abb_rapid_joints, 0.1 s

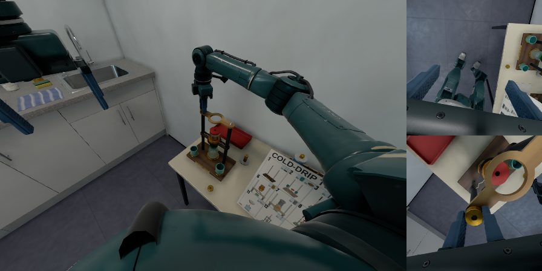R joints 85 23 -75 56 79 -98 125, 604 -190 319, -1 0 -100, -100 5 1, 27. L joints 122 40 -90 104 -61 103 -93, 389 152 514, 0 0 -100, 33 -94 0, 110. Torso joints 475. Base. Head -18 45. Camera 106 -26 666, 67 -22 -71, -32 -95 0
T_ROB_R: MoveAbsJ [84.9,23.0,-75.3,56.5,79.3,-98.1,124.8], vmax, fine, tool0;
T_ROB_R: g_MoveTo 26.9;
T_ROB_L: MoveAbsJ [121.8,40.2,-89.7,104.3,-60.8,103.3,-92.8], vmax, fine, tool0;
T_ROB_L: g_MoveTo 110.0;
Set_torso [475.2];
Set_base [0.0,0.0,0.0];
Set_head [-18.4,44.9];

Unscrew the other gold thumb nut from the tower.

T_ROB_R: MoveAbsJ [85.0,22.9,-75.4,56.4,79.2,-98.2,96.9], vmax, fine, tool0;
T_ROB_R: g_MoveTo 0.0;
Set_base [0.1,0.2,0.0];
Set_head [-18.5,44.9];
